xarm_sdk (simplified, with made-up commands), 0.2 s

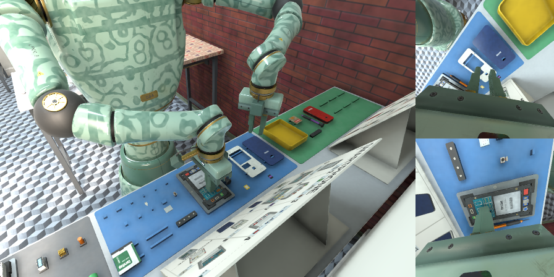R 471 4 30, 1 -1 -100, -100 0 -1, 0. L 434 204 112, 1 0 -100, 87 50 1, 20. Base. Camera 793 -236 542, -62 45 -64, 59 80 -1
right.set_servo_cartesian([470.5, 4.4, 30.2, -179.6, -0.4, -90.0])
right.set_gripper_position(0)
left.set_servo_cartesian([434.0, 203.9, 112.4, 179.7, 0.2, 119.9])
left.set_gripper_position(153)
base.move(0.0, 0.0, 0.0)

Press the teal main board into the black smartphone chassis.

right.set_servo_cartesian([470.4, 4.7, 27.6, -179.6, -0.4, -89.9])
left.set_servo_cartesian([434.0, 203.8, 112.5, 179.6, 0.2, 119.9])
base.move(0.2, 0.0, 0.0)
